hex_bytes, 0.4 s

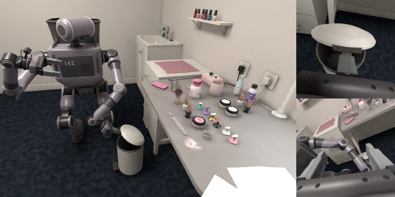R -474 324 851, 90 27 34, 26 28 -93, 94. L -187 828 917, 81 57 13, 16 -1 -99, 0. Camera 1229, 2 50 86, 100 -4 0

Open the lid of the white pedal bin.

800800800800800800000AB082A86BAEE957647FFC
